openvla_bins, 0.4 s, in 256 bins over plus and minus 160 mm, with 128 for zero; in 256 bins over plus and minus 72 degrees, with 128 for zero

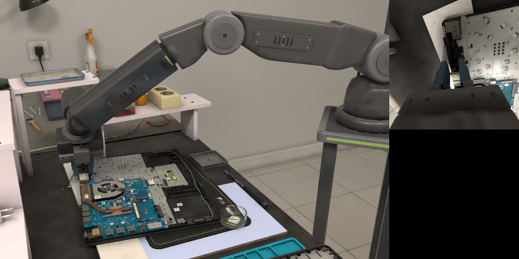R -260 86 968, -10 75 65, 96 -10 27, 21. Camera 477, 0 -93 -36

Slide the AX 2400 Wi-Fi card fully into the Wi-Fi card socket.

128 128 128 128 128 128 98
